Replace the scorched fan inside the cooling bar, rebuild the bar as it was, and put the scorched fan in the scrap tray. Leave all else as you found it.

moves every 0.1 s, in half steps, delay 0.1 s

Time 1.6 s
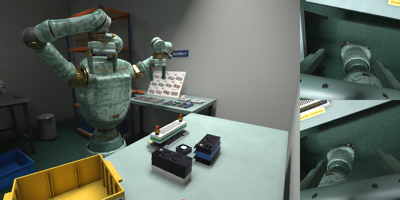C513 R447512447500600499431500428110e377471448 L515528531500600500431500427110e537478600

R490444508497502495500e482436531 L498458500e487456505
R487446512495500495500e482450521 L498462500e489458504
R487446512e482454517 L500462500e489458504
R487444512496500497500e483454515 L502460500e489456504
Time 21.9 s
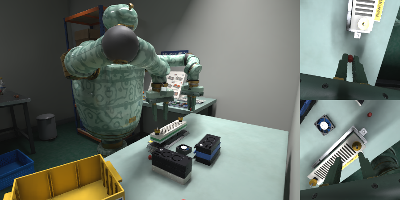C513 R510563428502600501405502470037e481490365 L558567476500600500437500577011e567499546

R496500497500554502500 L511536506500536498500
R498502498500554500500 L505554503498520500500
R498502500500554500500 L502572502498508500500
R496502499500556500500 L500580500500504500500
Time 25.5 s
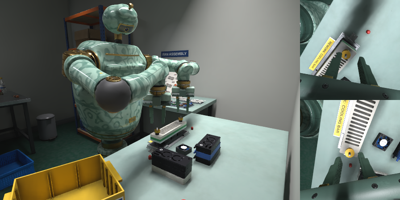C513 R507566425500600501597500478037e475522362 L543566465500600500593500463036e569513533

R498500500500524500500 L489500494500542500500
R498500500500522500500 L491500496500530500500
R500500502500514500500 L495498497500516500500
L498498500500506500500
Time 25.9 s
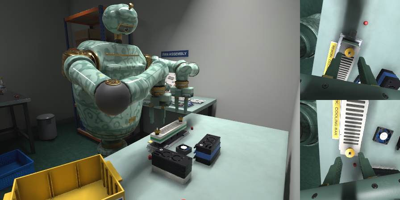C513 R507566425500600501593500463037e475523362 L541566464500600500582500442036e569514531

hold
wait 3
R498498500
R496498501
hold
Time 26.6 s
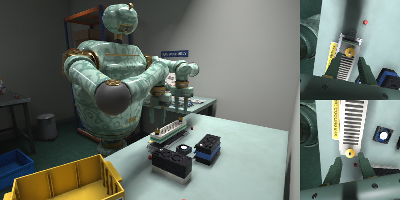C513 R506566425500600501593500463037e475523362 L541566464500600500581500442036e569514531

hold
L500500500
hold
R500506500 L498506500
R500520498 L498520502
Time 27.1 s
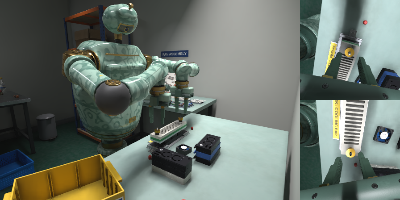C513 R506566425500600501593500463037e475523362 L541566464500600500581500442036e569514531

R500532498 L498532502
R500536500 L500536500
R498532500 L498532500
R500526500 L498526500
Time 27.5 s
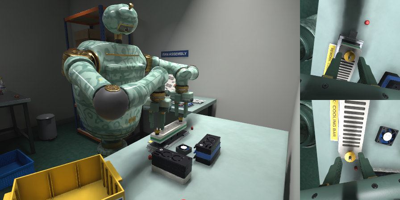C513 R506574425500600501593500463037e473528362 L541574464500600501581500442036e568520532

R498518500 L500516500
L500508502
R500500502500500500475 L500502502498500500475
hold
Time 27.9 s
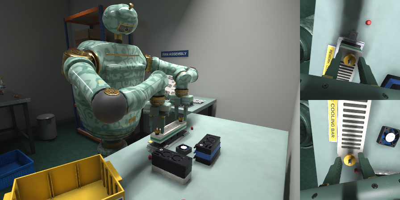C513 R506576425500600501593500463024e472529362 L541577465500600500581500442024e567522532

L498498500
hold
R500500500500474498500 L498498500500474500500
R500500500500426498500 L498498500500426500500
R500500500498392500500 L498498500500392502500
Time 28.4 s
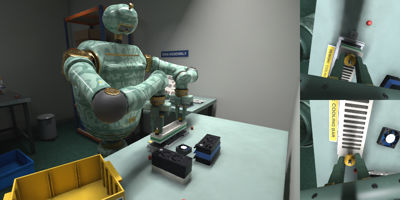C513 R506576425500600501595500470024e472528362 L541577465500600500585500448024e567521532

R500500500498382498500e511464494 L500498500500380502500
R500500500500380498500 L500498500500380502500
R500500500500378498500 L500498500500380502500
R500500500500382498500 L498498500499380504500
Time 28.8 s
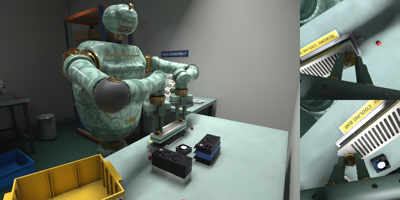C513 R506576425500600501580500560023e475518360 L541577465501600500592499539024e569516531

R500500500500380498500 L498498500499378504500
R500500500500380498500 L500498500499380504500
R500500500500380498500 L500498500499382504500
R500500500500382498500 L500498500500382502500
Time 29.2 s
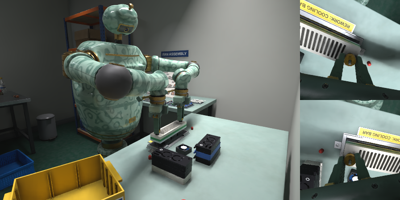C513 R506576425499600501504499600023e477509361 L541576465500600500527500596024e569511531

R500500498500382498500 L500498500500380502500
R500500498500380498500 L500498500500380502500
R500500498498380498500 L500498502500380502500
R500500498498380498500 L500498502500380502500
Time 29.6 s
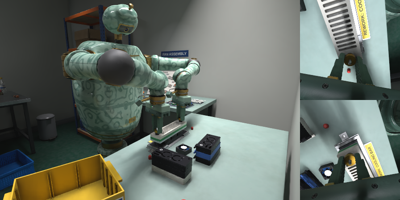C513 R506576425500600501425499566023e479501362 L541576464500600500443500582024e570506530

R500500498498380500500 L500500502502380502500
R500500498498382500500 L498500502502382502500
R500500498498380500500 L498500502502380502500
R500500498498380500500 L498500502501380504500
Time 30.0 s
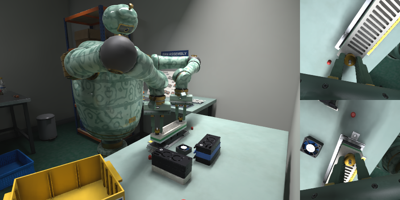C513 R506576425500600501401500483023e480493364 L541576464501600499400501507024e570501528

R500500498498382498500 L498500502501380504500
R500500498500380498500 L498500502501380504500
R500500498500380500500 L498500502501380504500
R500500498498382500500 L500500502502380502500
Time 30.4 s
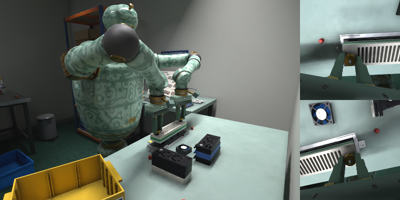C513 R506576425500600501442501419023e481488366 L541576464501600500424500435024e570498527

R500500498498380500500 L500500502500380502500
R500500498498406500500 L500500502500408502500
R500500498498454500500 L500500502500454502500
hold
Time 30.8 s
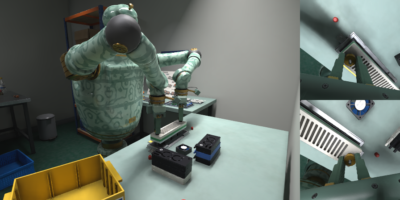C513 R506576425500600501519501402023e482482369 L541576464500600500495500400024e569493525

hold
R500500498498500498514 L500500502500500500512
hold
hold
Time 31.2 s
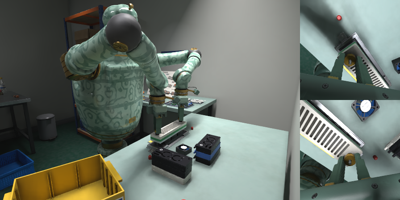C513 R506576425500600501525501403023e482482369 L541576465500600500501500400036e569493525

R500500498500502500500
hold
hold
R500500500498508500500 L498498500500508500500
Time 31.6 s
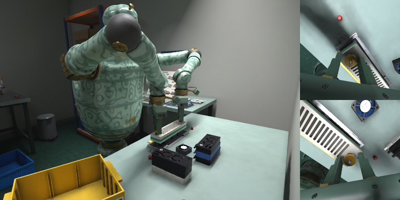C513 R506576425500600501525501403037e482482369 L541576465500600500501500400036e569493526

R500498502500550500500 L498498500500550500500
R498498502500594500500 L500500500500594500500
R498500500500616500500 L500500500498616498500
R500500502500620500500 L498500500498620498500
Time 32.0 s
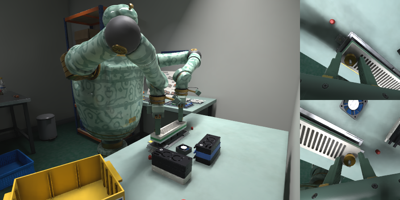C513 R506576425500600500490500401037e482484368 L541576464500600500466500406036e569495526

R500498502500620500500 L498498502500620498500
R498500500500620500500 L500498502500620498500
R498500500500620500500 L500500500500620500500
R500500502500620500500 L500500500500620500500
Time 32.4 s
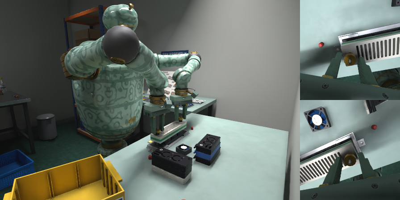C513 R506576425500600500411500455037e480493364 L541576465500600500403500478036e570500528

R500500502500620498500 L500500500498620498500
R500500500500620498500 L500500500498620498500
R498498500500618500500 L498500500500618498500e499528506
R500498502500618500500 L498498500500620498500
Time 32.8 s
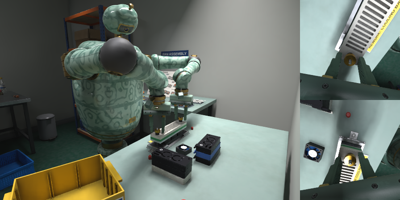C513 R506576425500600501409500542037e479500362 L541576465500600500421500562036e570505529

R500500502500620500500 L500498500498620498500
R498502502500620500500 L500500500498620498500
R498500500500620500500 L500500500498620498500
R498500500500620500500 L498500500500620498500
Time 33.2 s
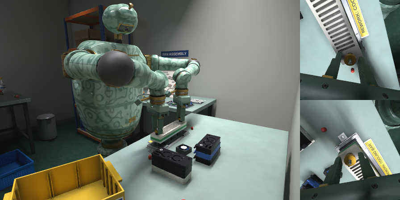C513 R506576425500600500475500597037e477508361 L541576464500600500499500600036e569510531

R500500502500618500500 L500500502500618498500
R500500502500618500500 L500498500500618498500
R500498502500618500500 L500500500500618500500
R498498500500620500500 L500500500498620500500
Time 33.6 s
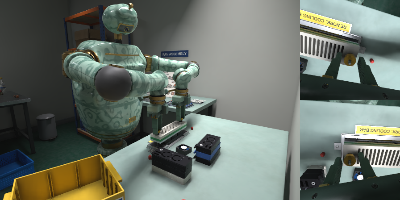C513 R506576425500600500559500580037e475517361 L541576464500600500577500564036e569514531

R498500500500620502500 L498500500498620498500
R500500502500620502500 L498498502498620498500
R500500502500620500500 L500498500500620498500
R500500502500612500500 L500500500500612498500
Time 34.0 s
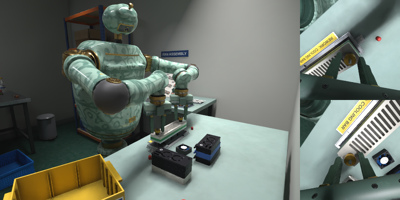C513 R506576425500600500600500504037e473526362 L541576465500600500598500481036e568519532

R498500500500570500500 L498500500500570498500e498520502
R500500500500526500475 L500498502500526500475
L500498500500504500500
R500498502
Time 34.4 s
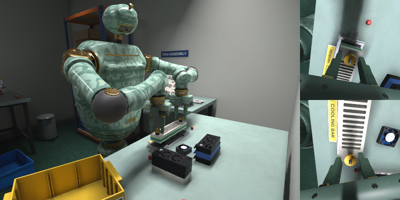C513 R506576425500600500593500462035e472529362 L541576465500600500581500442031e567521532

hold
R498498502500490500500 L498500500500492500500
R498498502500448500500 L498500500500450500500
R500498502500406500500 L500500500500406502500
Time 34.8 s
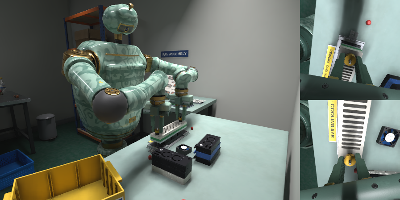C513 R506576425500600500593500464024e472529362 L541576465500600500582500443023e567521532

R500498500500384500500 L500500502500384502500
R500498500500380498500 L500500502500380502500
R500498500500382498500 L500500502500380502500
R500498500500380498500 L498500502502380502500
